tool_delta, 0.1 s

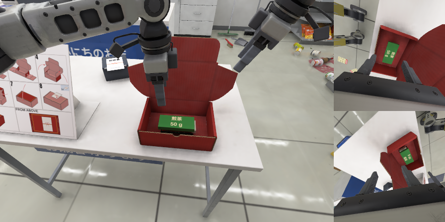R 201 211 404, -34 93 16, -44 0 -90, 66. L -13 273 348, 8 100 1, 2 -2 100, 71. Base. Head 6 45. Camera 1261, 0 71 71, 100 0 0

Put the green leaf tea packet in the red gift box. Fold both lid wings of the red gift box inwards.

R500500500 L539498460499491493496 B500500500 E500500
